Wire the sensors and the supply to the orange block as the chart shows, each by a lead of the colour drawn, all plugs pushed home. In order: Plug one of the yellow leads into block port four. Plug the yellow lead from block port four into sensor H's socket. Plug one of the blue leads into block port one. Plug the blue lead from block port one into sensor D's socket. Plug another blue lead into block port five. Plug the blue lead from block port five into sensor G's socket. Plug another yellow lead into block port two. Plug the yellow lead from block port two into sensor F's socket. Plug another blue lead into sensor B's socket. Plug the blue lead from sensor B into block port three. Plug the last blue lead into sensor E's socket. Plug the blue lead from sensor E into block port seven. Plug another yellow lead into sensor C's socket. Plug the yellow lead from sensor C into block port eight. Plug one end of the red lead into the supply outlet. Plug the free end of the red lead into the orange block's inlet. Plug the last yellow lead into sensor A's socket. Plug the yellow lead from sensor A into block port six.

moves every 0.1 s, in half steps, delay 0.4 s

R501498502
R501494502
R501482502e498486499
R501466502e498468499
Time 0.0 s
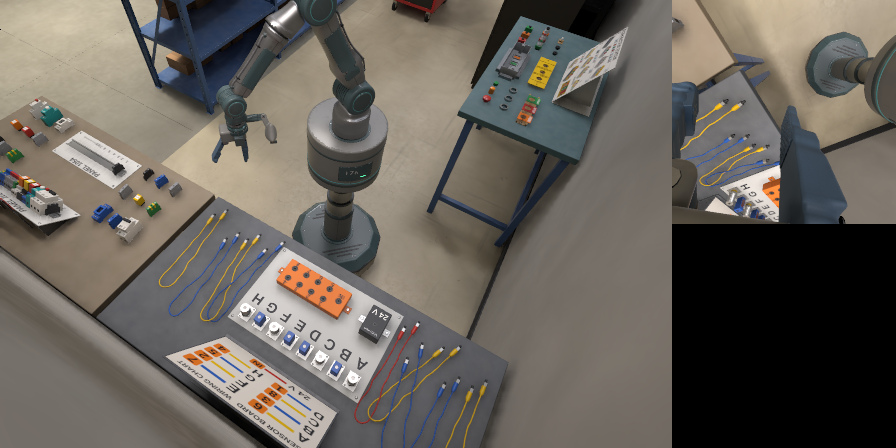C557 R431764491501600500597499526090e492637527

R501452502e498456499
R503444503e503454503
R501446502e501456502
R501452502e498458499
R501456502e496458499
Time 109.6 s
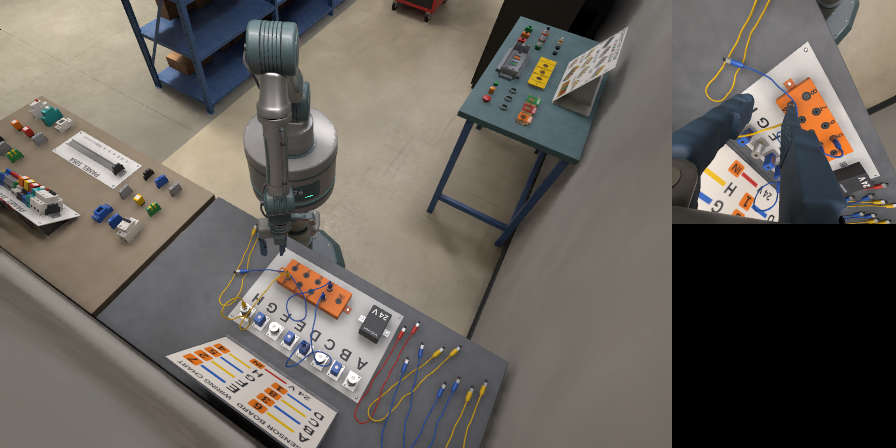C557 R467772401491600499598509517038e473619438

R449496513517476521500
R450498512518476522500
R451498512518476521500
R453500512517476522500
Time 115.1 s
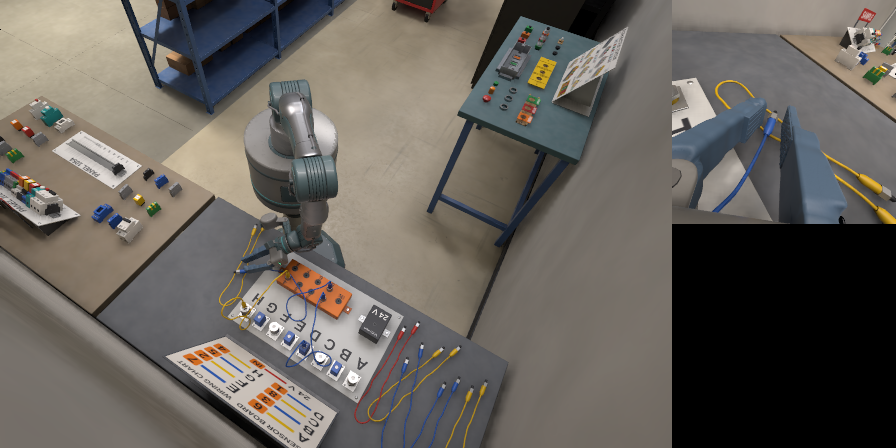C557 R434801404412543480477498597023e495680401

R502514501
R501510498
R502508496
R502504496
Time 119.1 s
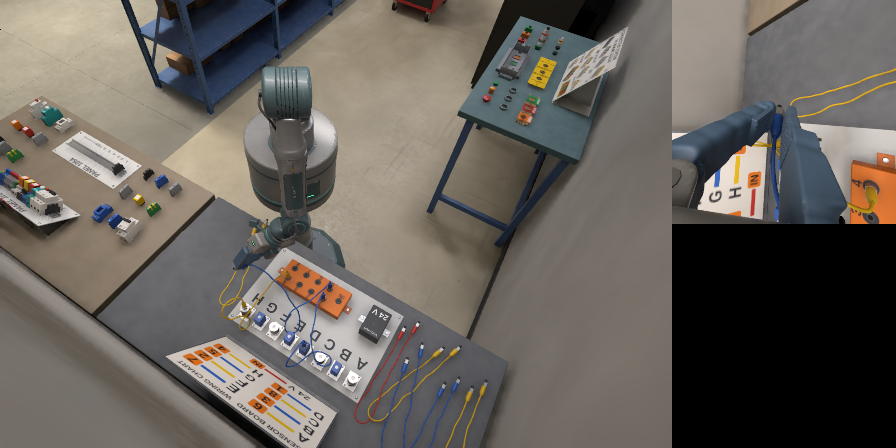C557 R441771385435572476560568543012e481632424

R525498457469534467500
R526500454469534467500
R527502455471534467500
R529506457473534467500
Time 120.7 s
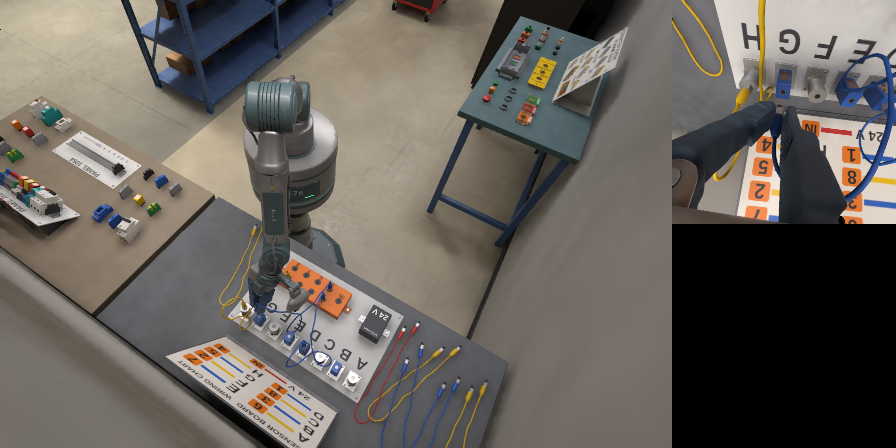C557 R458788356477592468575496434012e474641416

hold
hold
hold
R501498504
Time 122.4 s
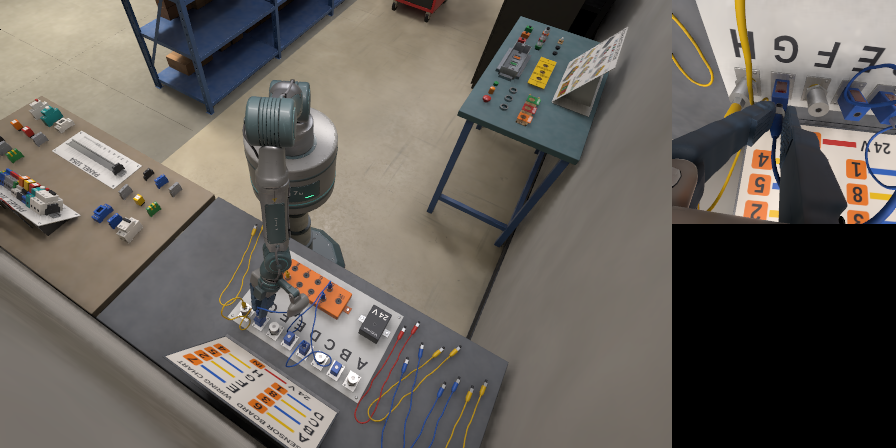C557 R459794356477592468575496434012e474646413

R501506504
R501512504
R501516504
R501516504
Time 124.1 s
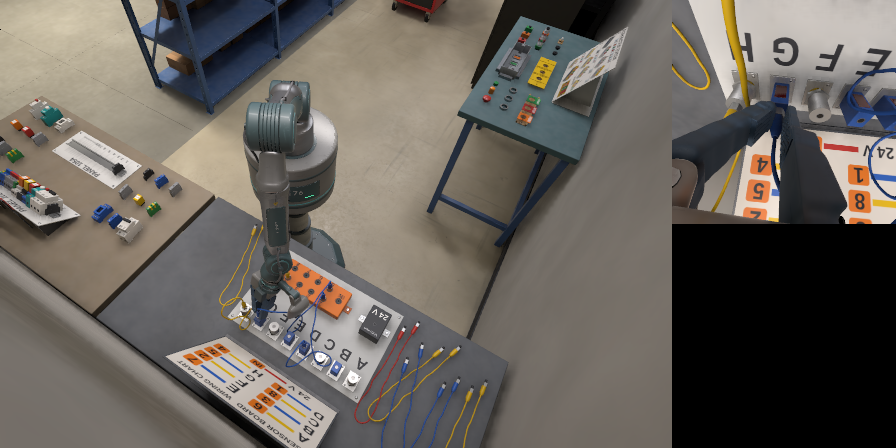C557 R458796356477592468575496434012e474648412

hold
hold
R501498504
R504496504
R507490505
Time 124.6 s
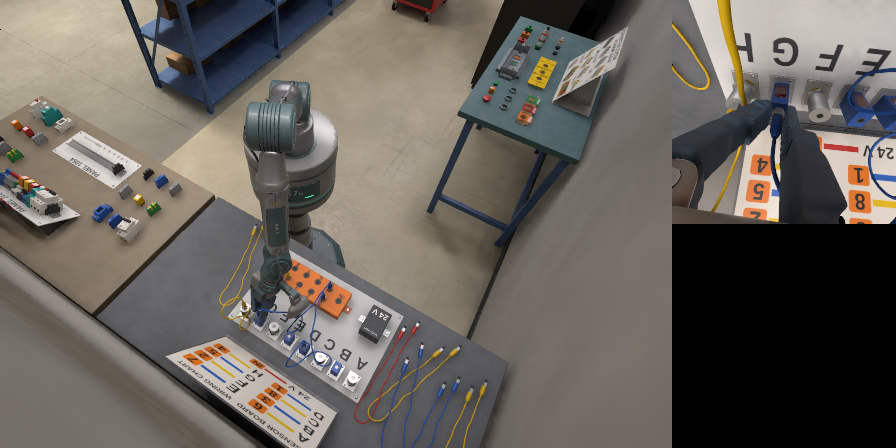C557 R459796356477592468575496434022e474648412

R512472508497498500500
R515452516497496503500
R511426530499490511500
R502410546502486524516
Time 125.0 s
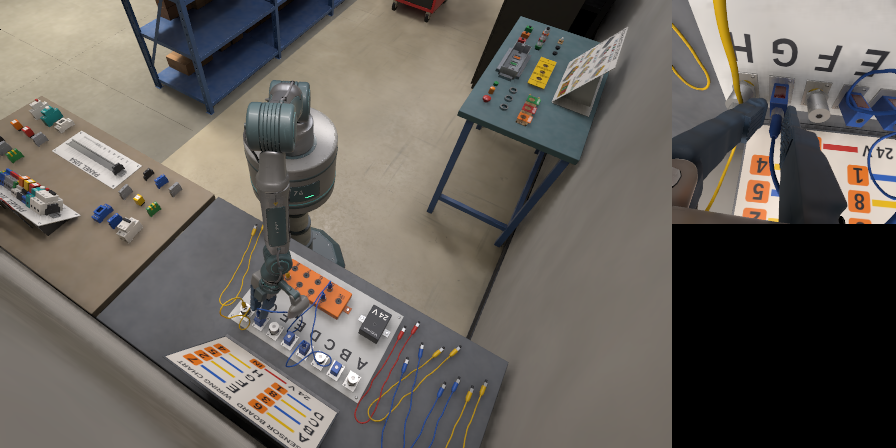C557 R459796356477592468575496434022e474648412

R488412561512482537500
R475428577523482543500
R466452589534486542500
R464470595540490539500
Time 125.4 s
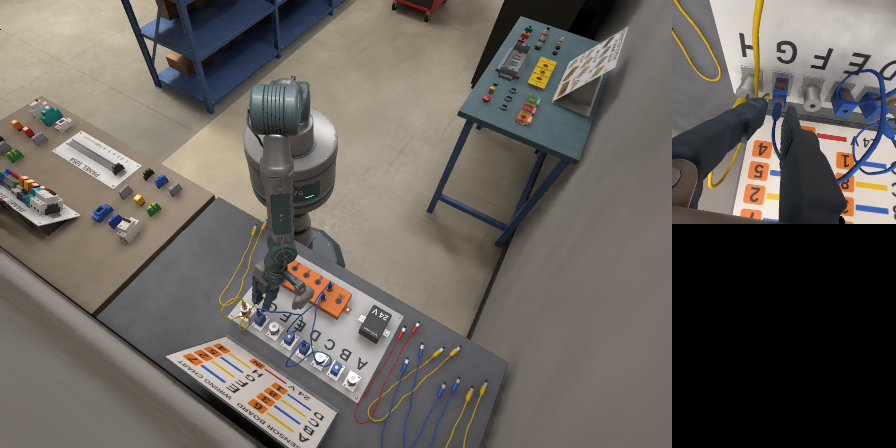C557 R461782361472590466579502439024e478636420

R464484596546492534500
R465490594551494530500
R468496595555498522500
R470498593556502516500
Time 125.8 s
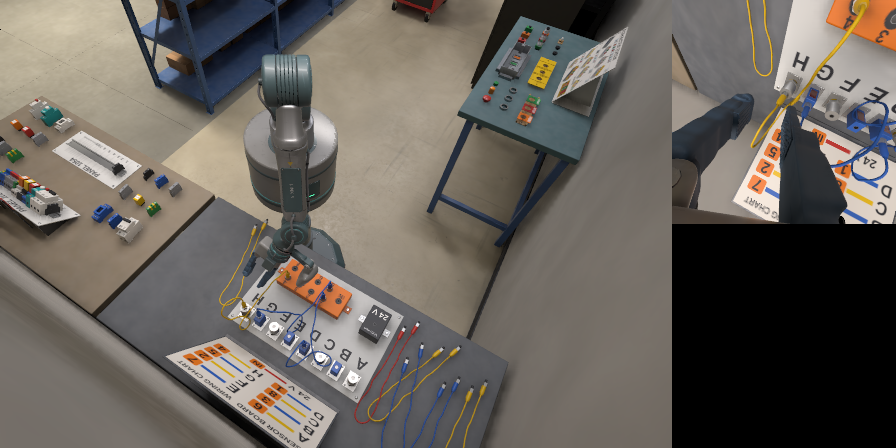C557 R455771377451585479581535452038e483629427

R471500592557506509500
R475504589559510504500
R477510582558514496500
R480516578556518491500
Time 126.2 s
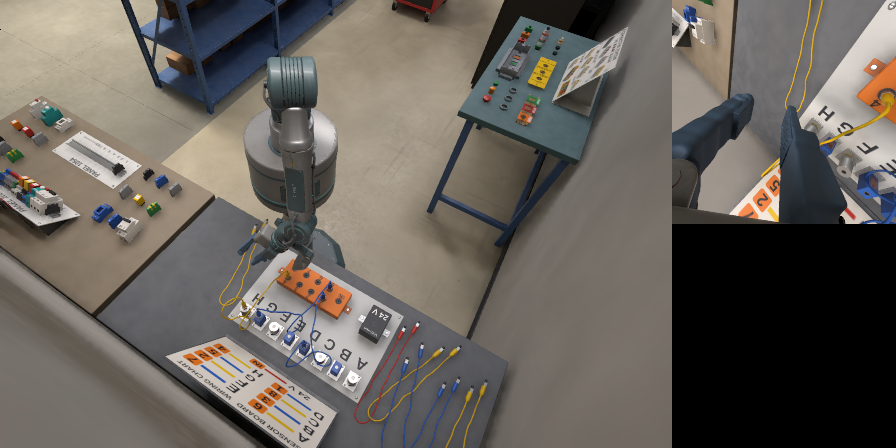C557 R448770396438578507574562473038e484631425

R483522572553522484500
R487524565547524480500
R490522551538522481500
R493516536526516484500
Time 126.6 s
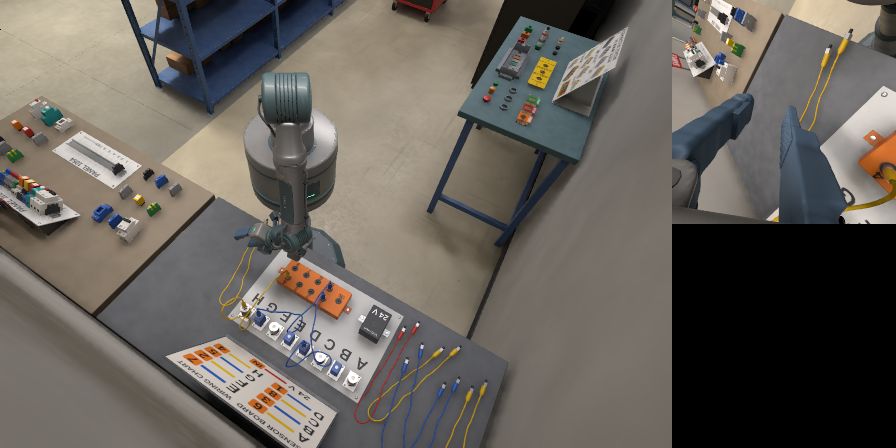C557 R444772412441569542574567493038e480638419

R499508520513508491500
hold
hold
hold
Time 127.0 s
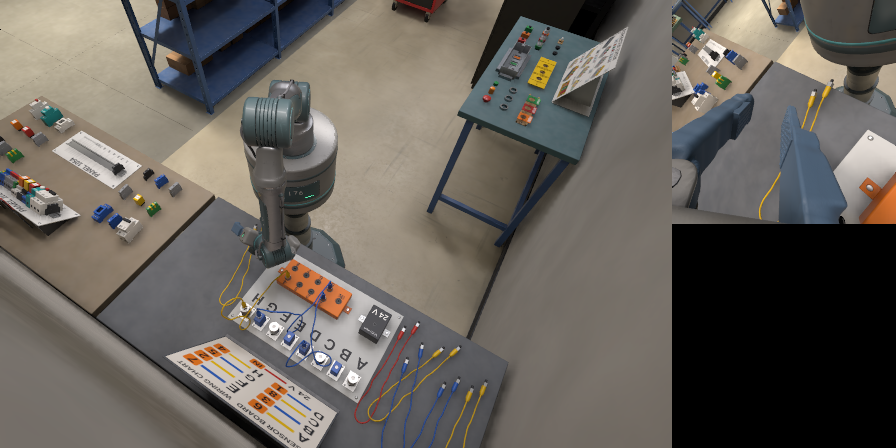C557 R441777423457561567581558499038e471648412

R502498523506502500500
R506500544511504497500
R510504552514510489500
R512506545514516480500
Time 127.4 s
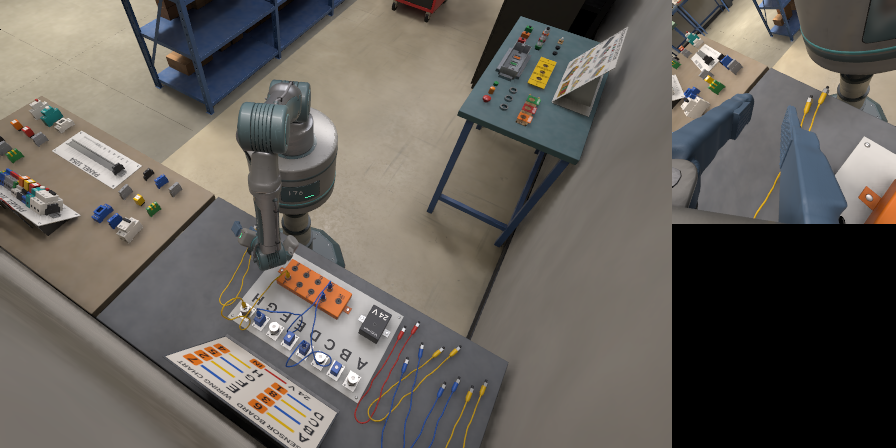C557 R441777423459560569582557500038e470649411

R508510538513520474500
R509514535514520472500
R509516532512522474500
R512518529509522474500
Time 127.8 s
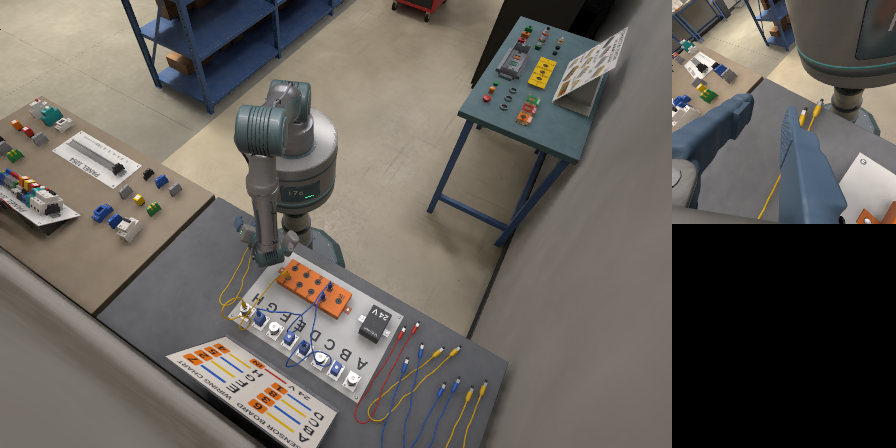C557 R443778432468556576586551499038e466651410

R510520526509522473500
R510522523507522472500
R509524520506524474500
R509524518503524474500
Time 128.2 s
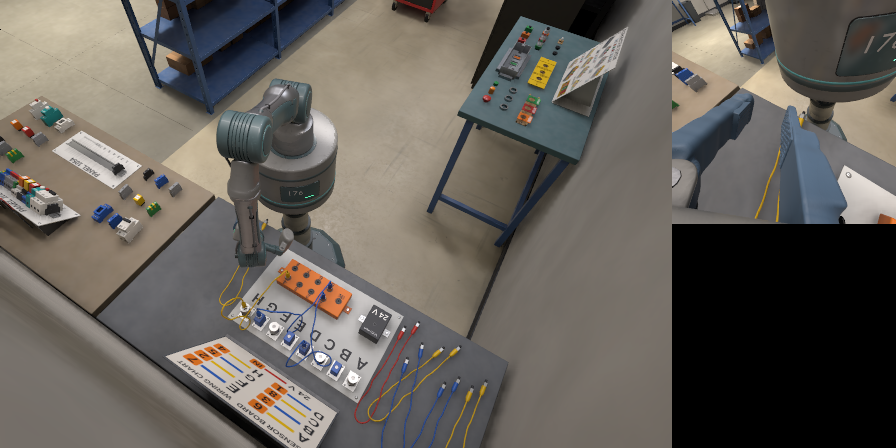C557 R445781438491553584594534489038e456656409

R510524516501524474500
R509524514499524475500
R508524512498524474500
R507528509496524475500
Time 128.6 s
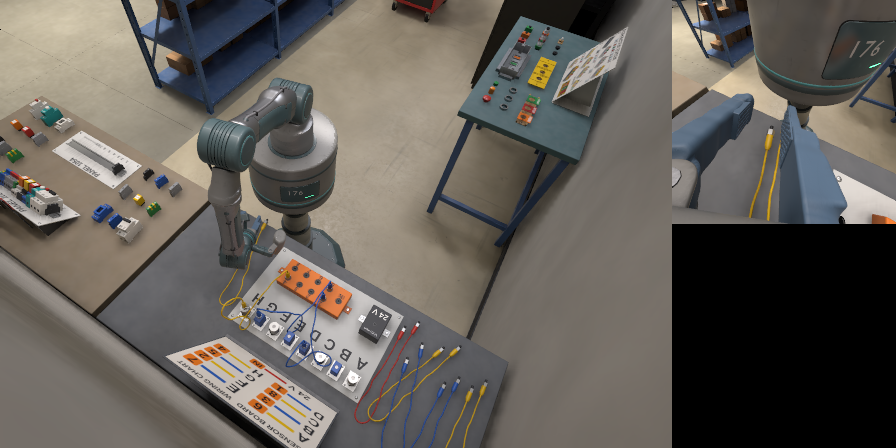C557 R447787442515549586595516475038e445663409

R506534510499516482500
R504538511504508492500
R504526509
R503508505500500500500
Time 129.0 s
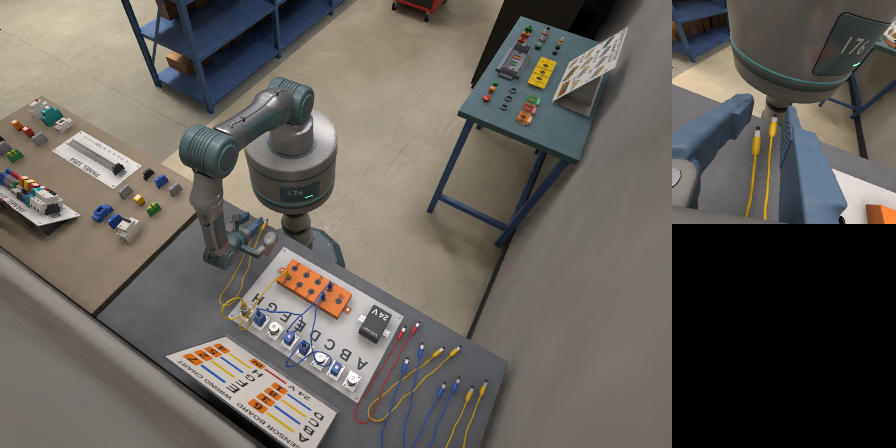C557 R448792444538545581591498458038e433670411

R501498504
hold
R500498500
R497498496498492500500
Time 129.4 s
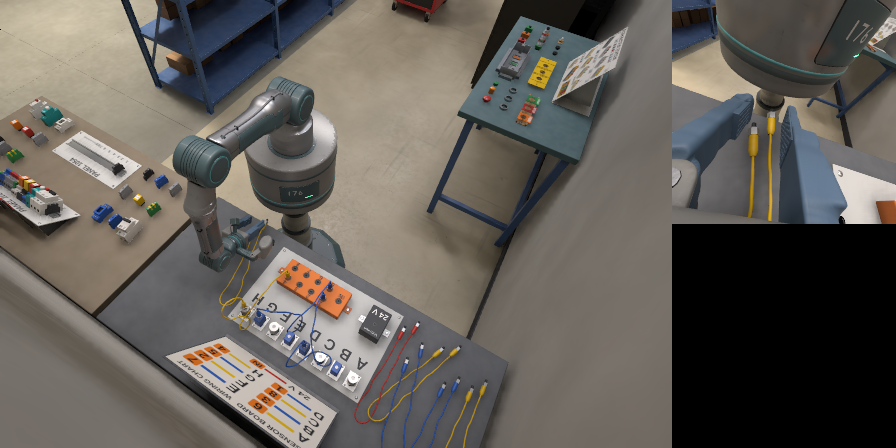C557 R449798445542542580589496455038e430677410

R493498493498482500500
R490498488498472500500
R486498484498466500500
R485498483500464500500
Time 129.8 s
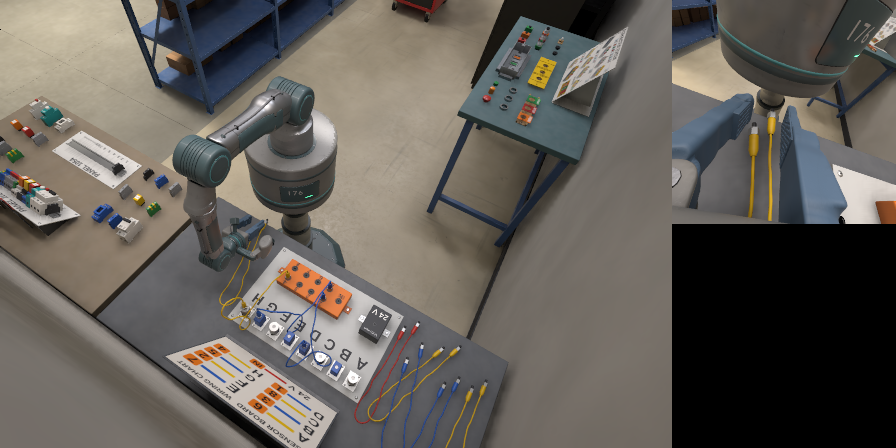C557 R448798445541543581590495457038e430677410

R484498482502466502500
R485498487502472500500
R489498491500478500500
R494498497500488500500
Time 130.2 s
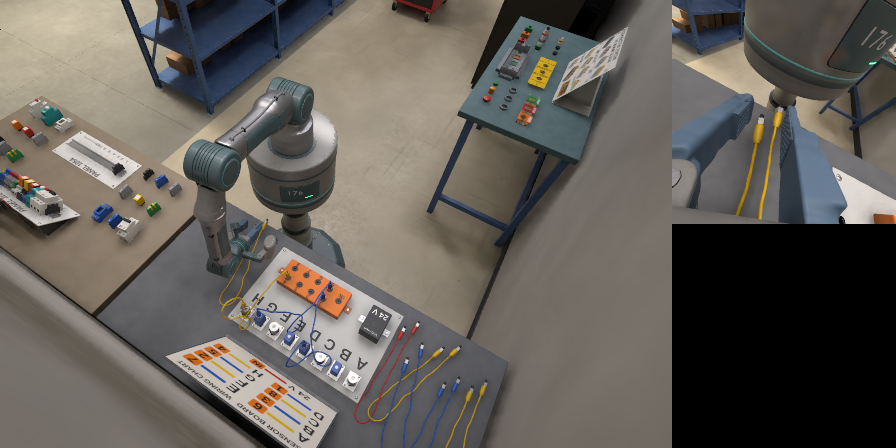C557 R445798441522543587597495478038e439677406

hold
hold
hold
R500510516500506500483
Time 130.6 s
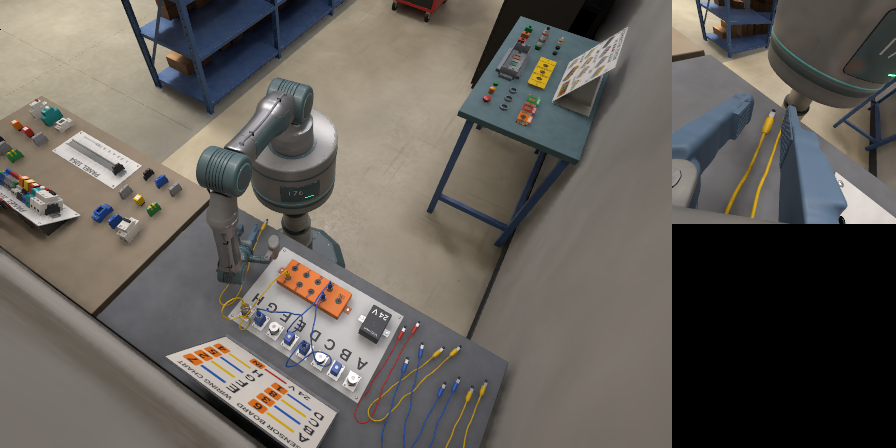C557 R443798439508543590600495493038e445678404

R499522531500514500500
R498530540500518500500
R500530536500516500500
R502528525500510500500
R503526510
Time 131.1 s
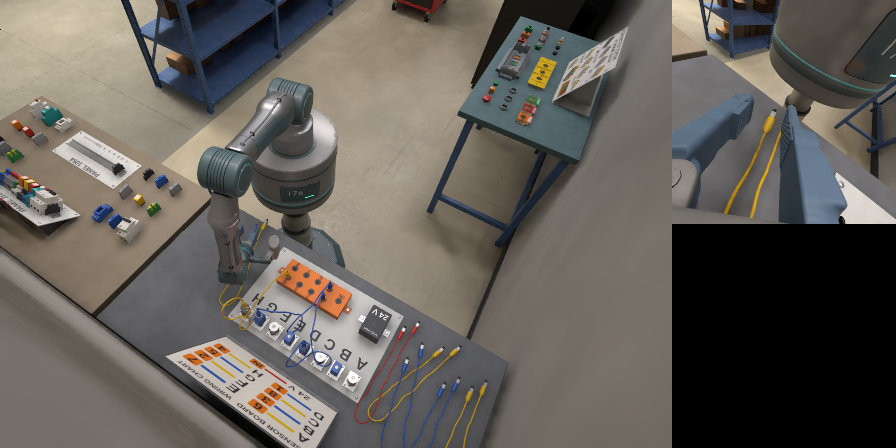C557 R443799440511542590599495491032e442680404

R502522502
R500516502
R498512502
R498508502
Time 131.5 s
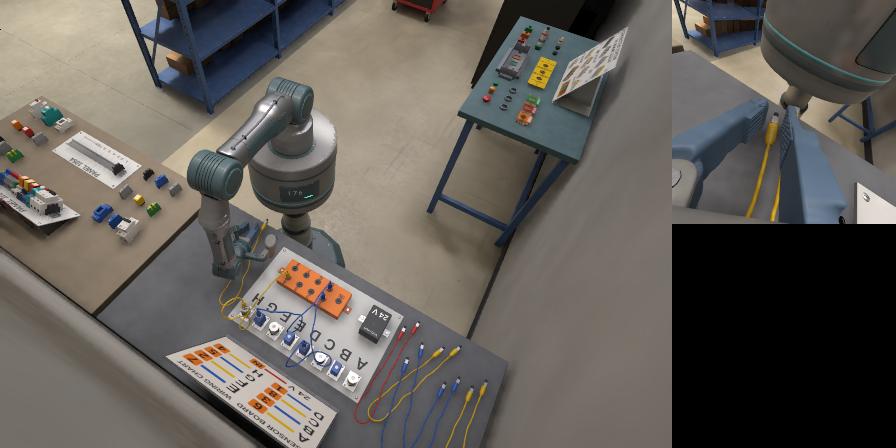C557 R442806446519542589598495481021e437686405

hold
R500502502498500500479
hold
hold
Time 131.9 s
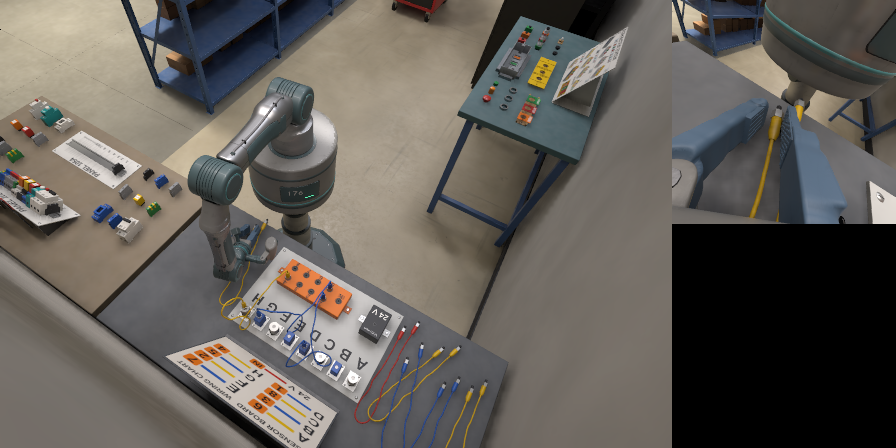C557 R442809446519542589598495481021e436689405

hold
hold
hold
R500500502
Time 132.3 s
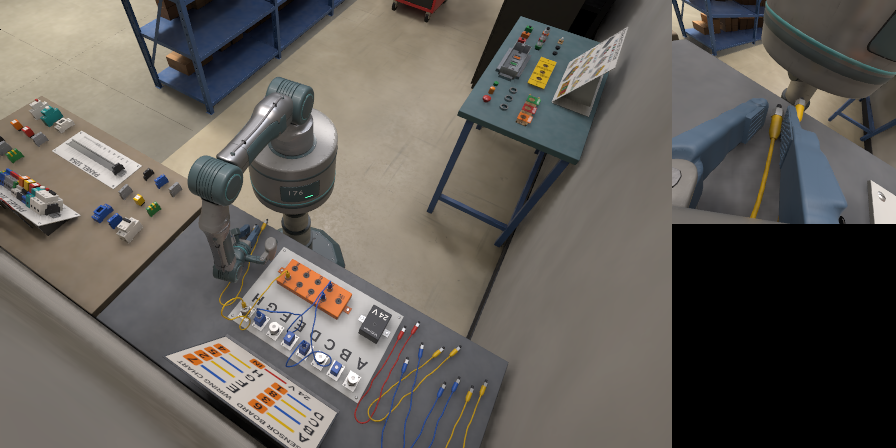C557 R442809446520542589598494481013e436689405

R499492504
R499478504
R502456502
R502446502
R502460502
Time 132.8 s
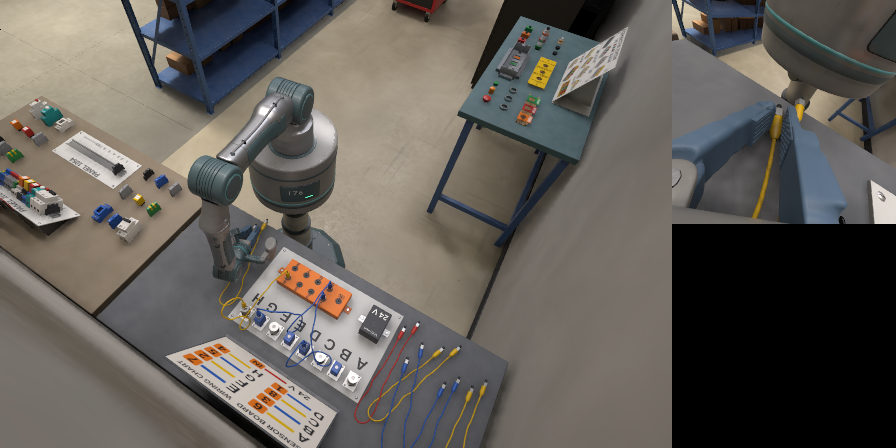C557 R442809446519542589598494481012e436688405

hold
hold
hold
R498472498498502502500
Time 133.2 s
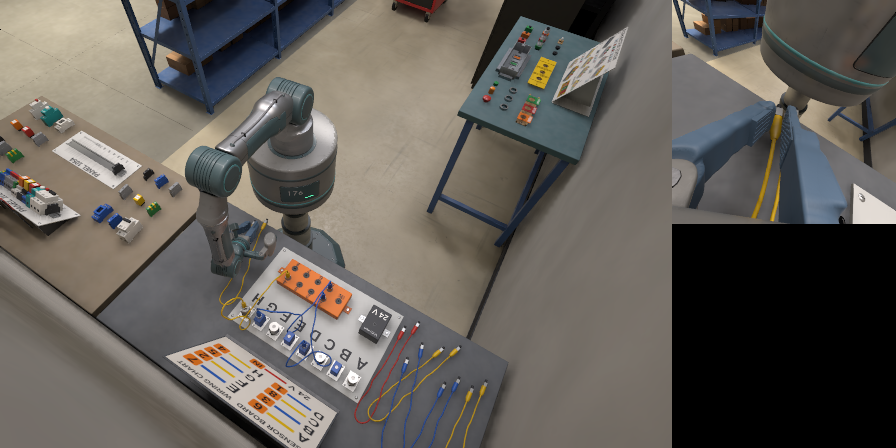C557 R442801446519543588598495481012e437680407

R495442493494502503500
R489414487488506501500
R487400483486508497500
R485392480484510496500
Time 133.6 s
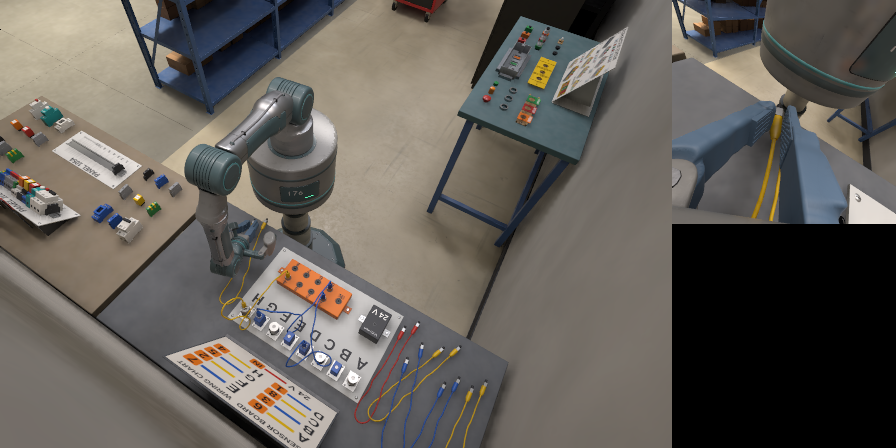C557 R442799446520542588598495481012e436678407

R485392477482510495500
R485392477480510495500
R483392477478510497500
R481392475476508499500
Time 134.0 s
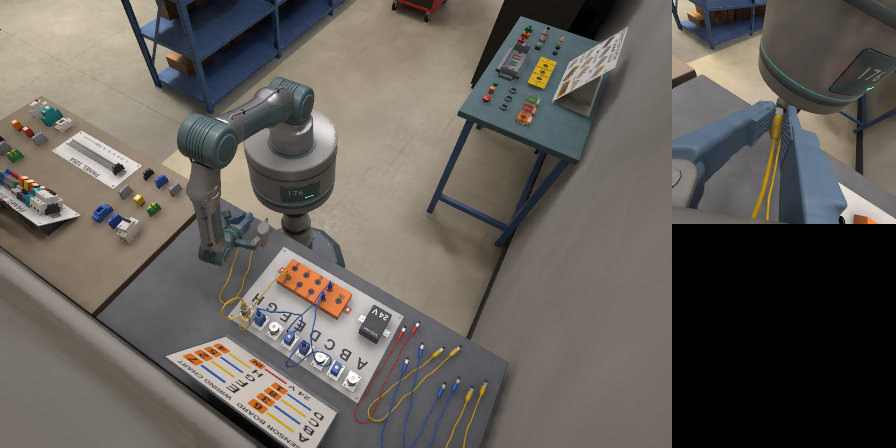C557 R439780442524551582597492477012e436656416

R481394473474508499500
R482394474472506500500
R482394476472504502500
R484392478470502504500
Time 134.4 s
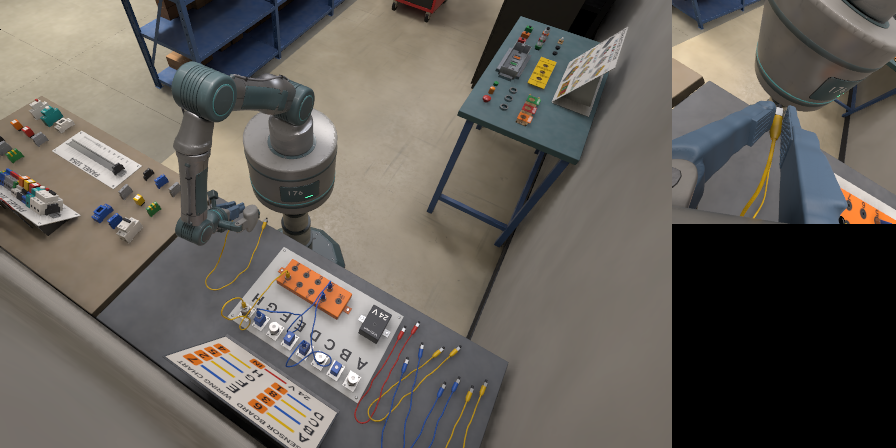C557 R435758437530564571595486472012e438634432

R488390480470502505500
R489390484470502505500
R491390486468500505500
R493390488468498506500
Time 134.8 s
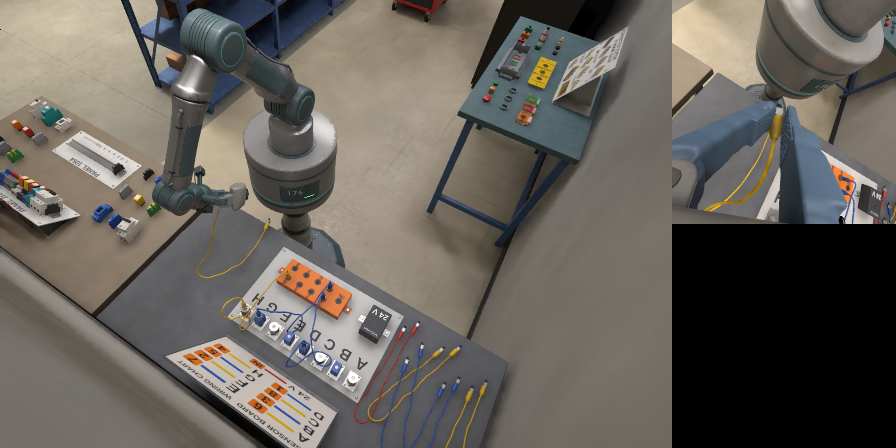C557 R431737431531577555594481473012e445617450

R496388492468498506500
R498388494468498508500
R498388496469496510500
R500388496469494510500
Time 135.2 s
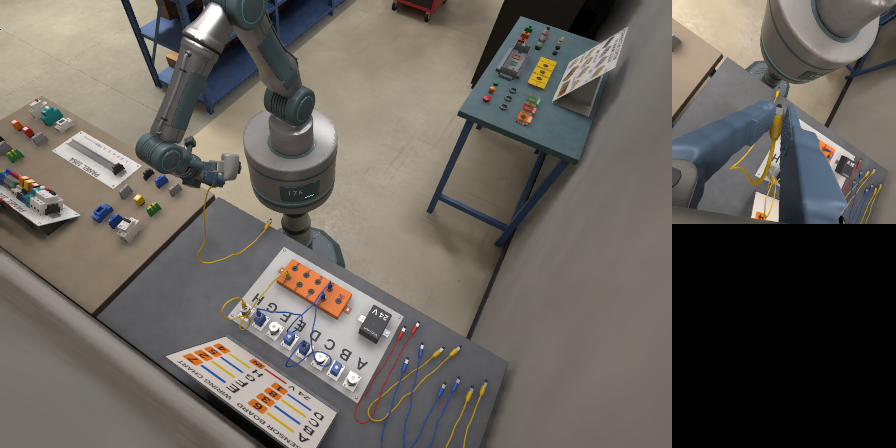C557 R429715427528589536595479477012e456605470

R500392496471494510500
R500410498474496508500
R502430500480496507500
R500442500484496507500
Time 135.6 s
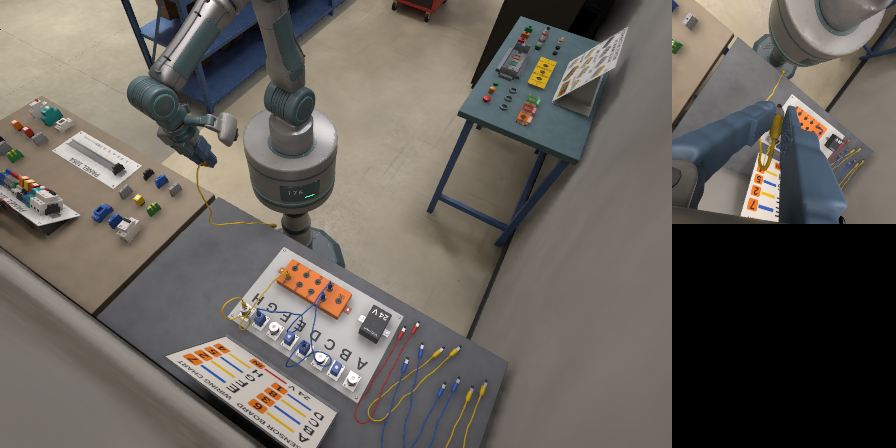C557 R428692426521597515597481485012e468600489

R500442500486496507500
R500442500484496507500
R502442500484496507500
R502442502484496507500
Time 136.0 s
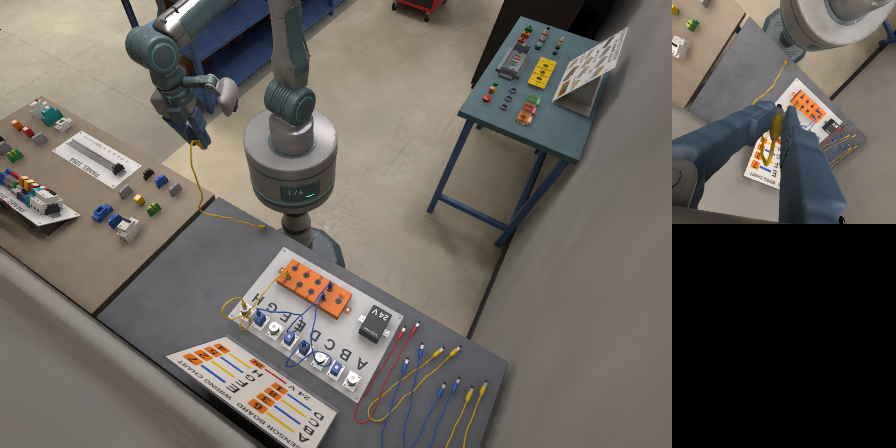C557 R428676425515599500598485490012e475599499

R500442502486496507500
R500442502486498506500
R500442500486498508500
R500442500486498510500
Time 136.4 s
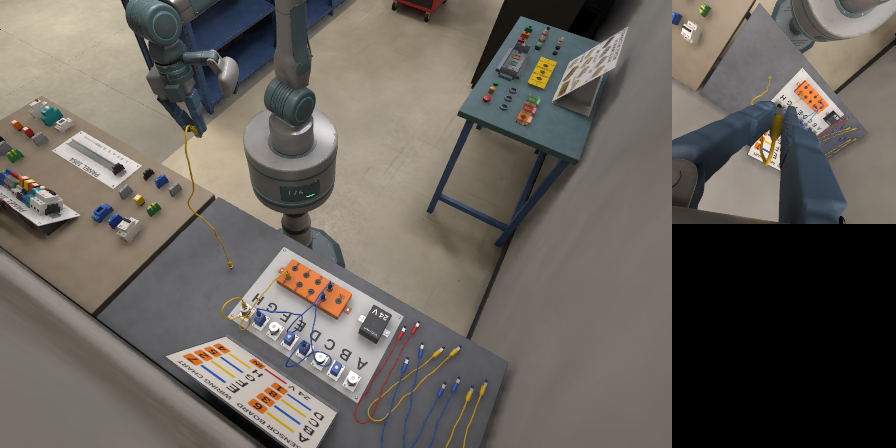C557 R428664424511599490599489495012e480600505

R500442500486498510500
R500440500486498510500
R500444502488500510500
R500464502492500506500
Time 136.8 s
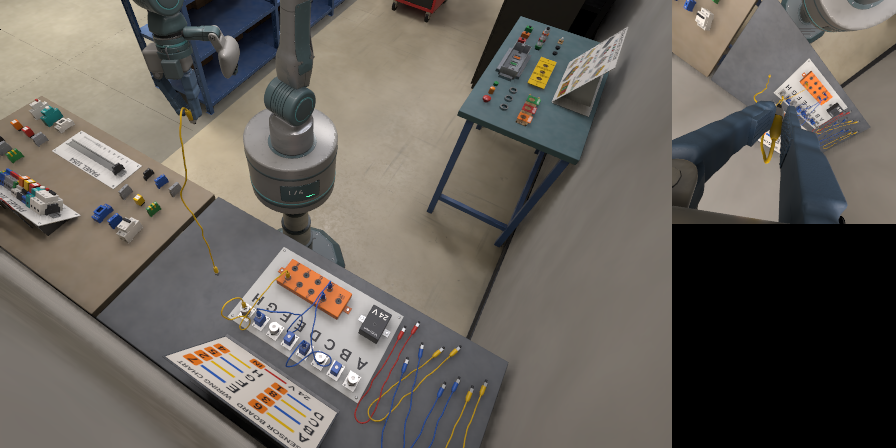C557 R427653424505598481600494497012e483600509

hold
hold
R500498502
hold
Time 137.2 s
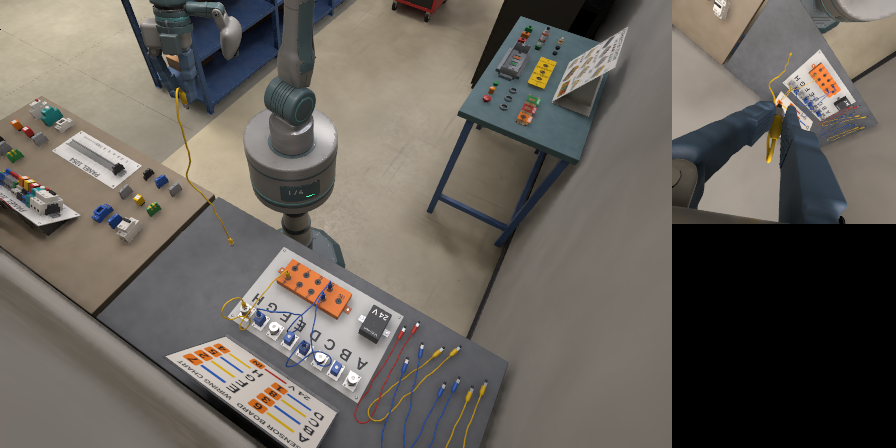C557 R427643423499596473600501498012e486601512

hold
hold
hold
hold
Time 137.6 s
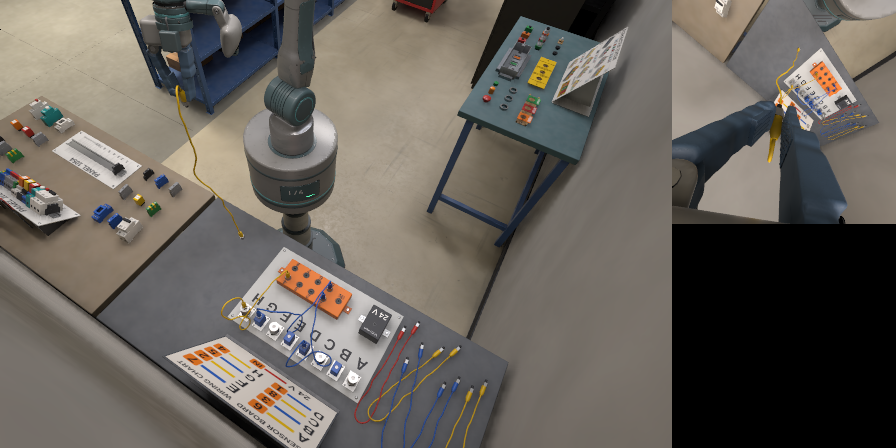C557 R427643423499596473600500498012e486601512

hold
hold
hold
hold
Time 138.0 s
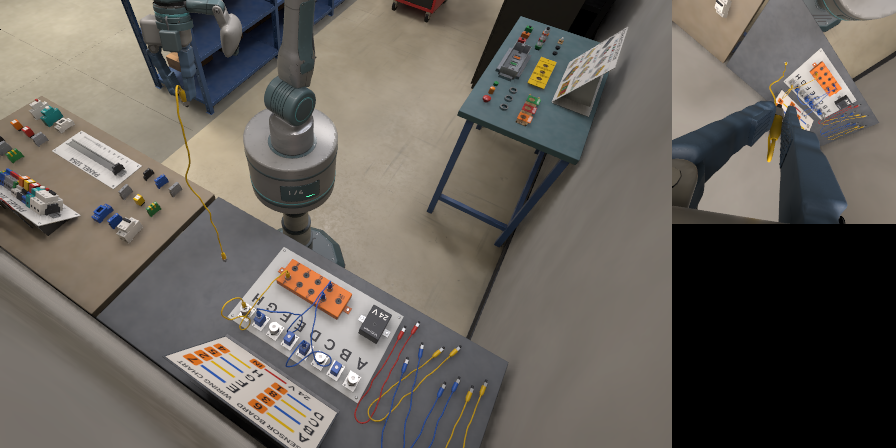C557 R427643423499596473600500498012e486601512

hold
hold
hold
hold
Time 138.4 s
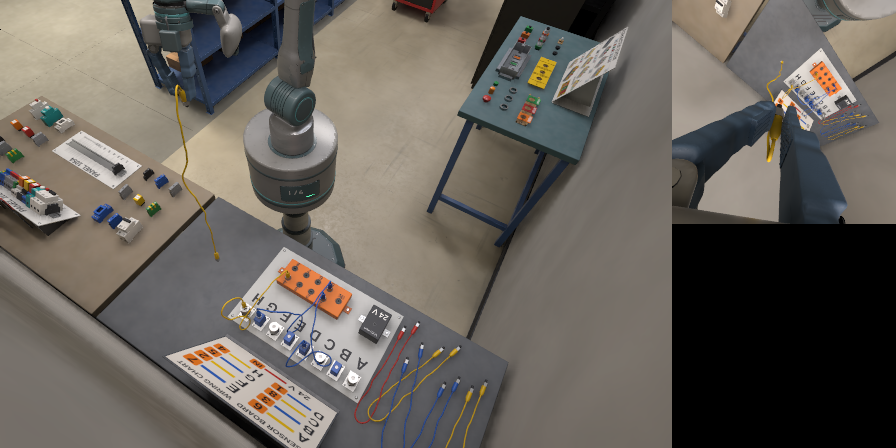C557 R427643423499596473600500498012e486601512

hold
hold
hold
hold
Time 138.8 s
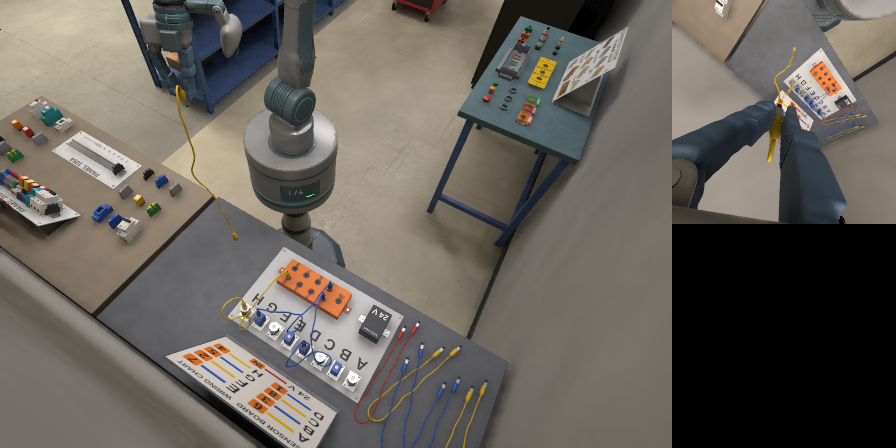C557 R427643423499596473600500498012e486601512

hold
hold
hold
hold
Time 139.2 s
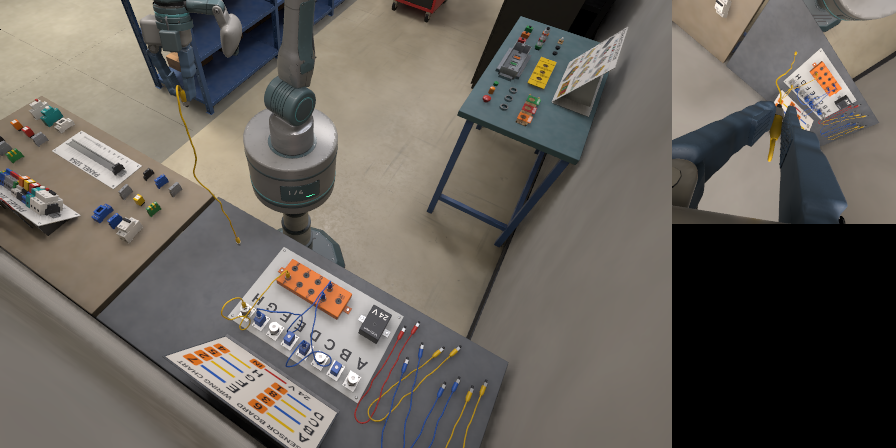C557 R427643423499596473600500498012e486601512

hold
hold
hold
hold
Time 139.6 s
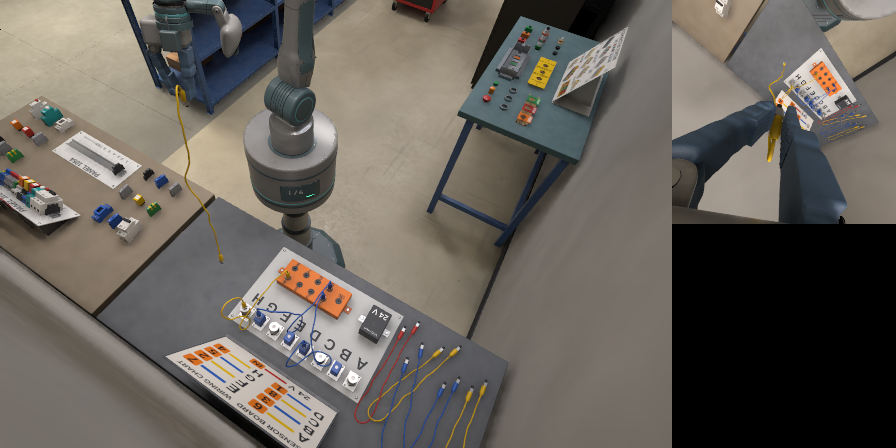C557 R427643423499596473600500498012e486601512

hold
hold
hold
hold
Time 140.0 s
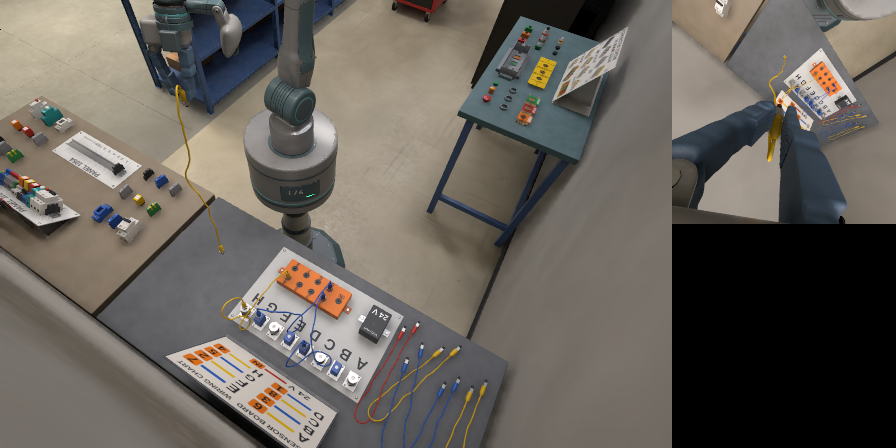C557 R427643423499596473600500498012e486601512

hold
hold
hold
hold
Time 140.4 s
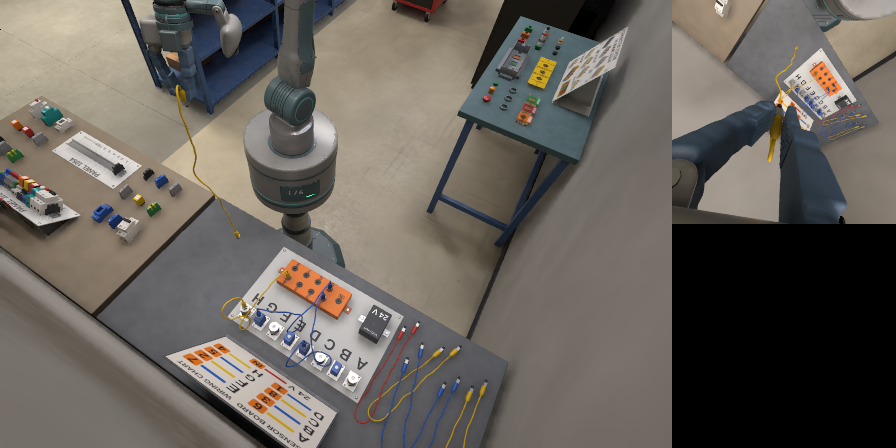C557 R427643423499596473600500498012e486601512

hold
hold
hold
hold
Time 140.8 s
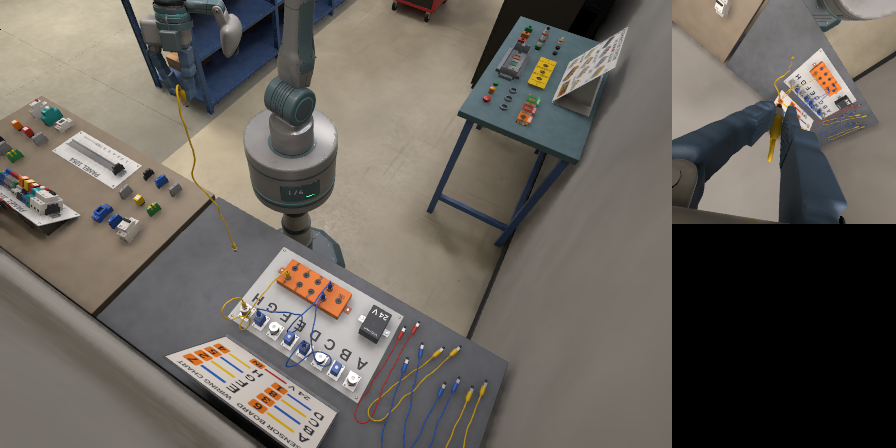C557 R427643423499596473600500498012e486601512

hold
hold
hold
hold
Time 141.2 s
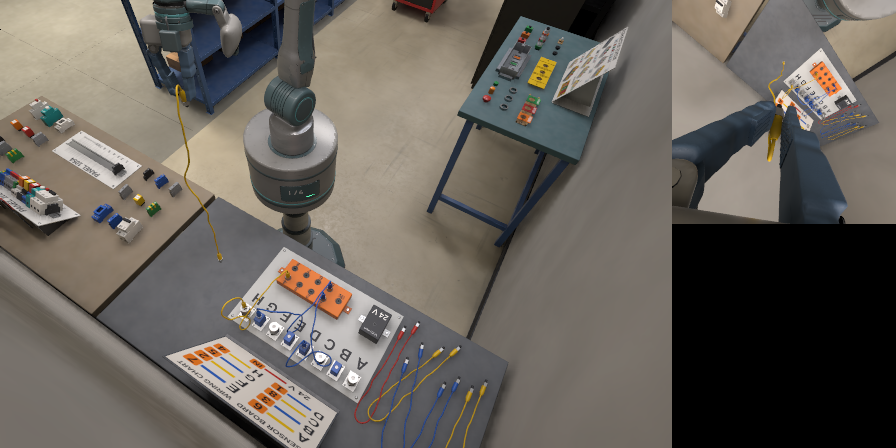C557 R427643423499596473600500498012e486601512

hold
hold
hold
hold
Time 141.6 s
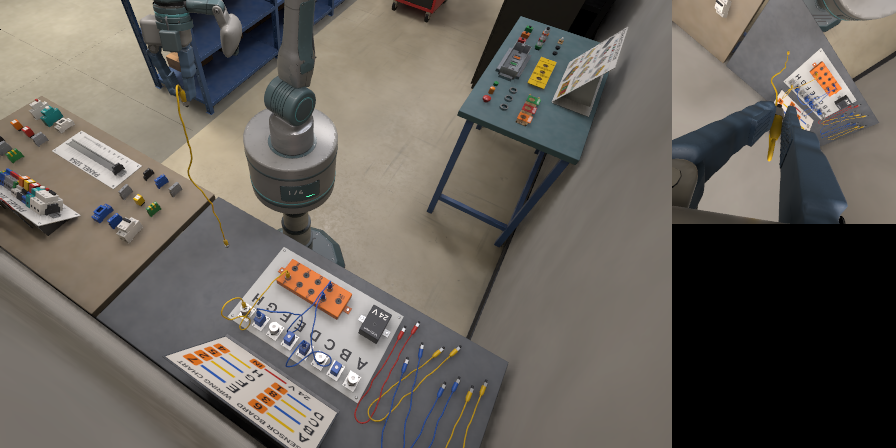C557 R427643423499596473600500498012e486601512

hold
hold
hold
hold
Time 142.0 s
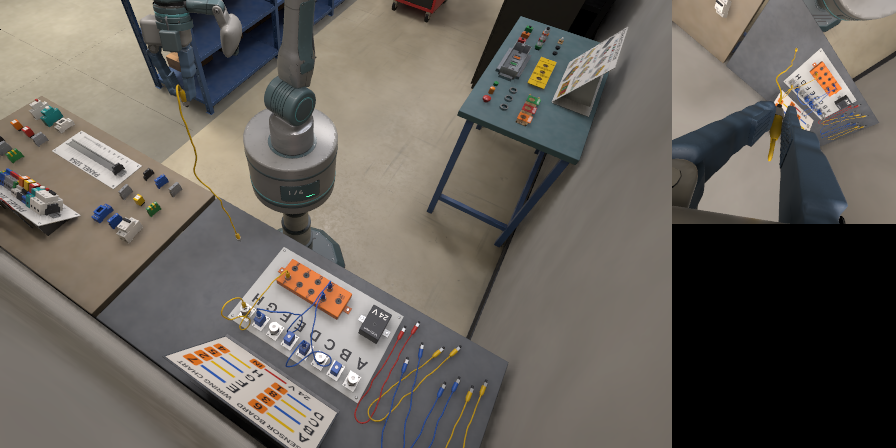C557 R427643423499596473600500498012e486601512

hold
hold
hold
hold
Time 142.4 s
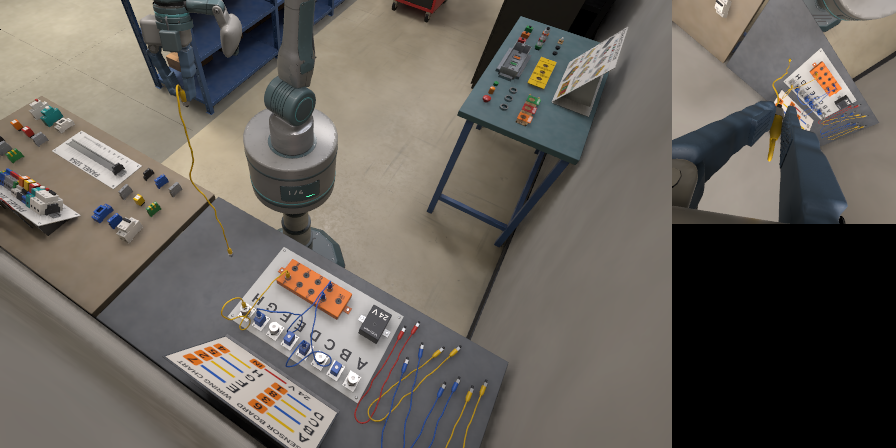C557 R427643423499596473600500498012e486601512

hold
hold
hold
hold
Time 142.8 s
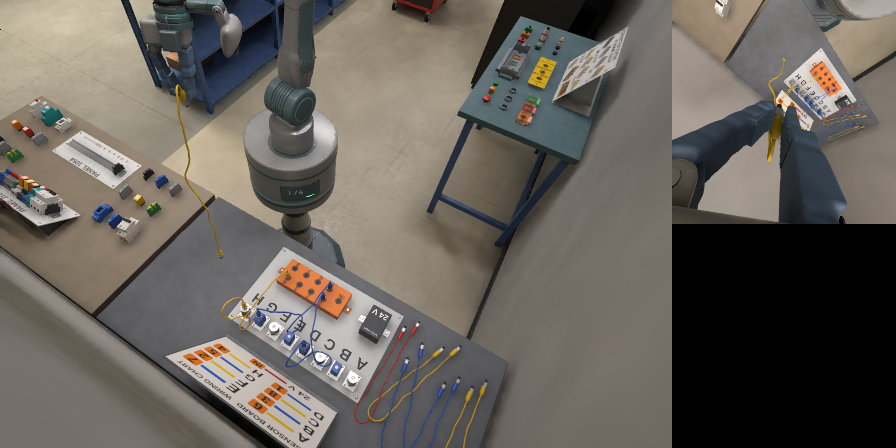C557 R427643423499596473600500498012e486601512

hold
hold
R478500502500504500500
R458502501500508500500
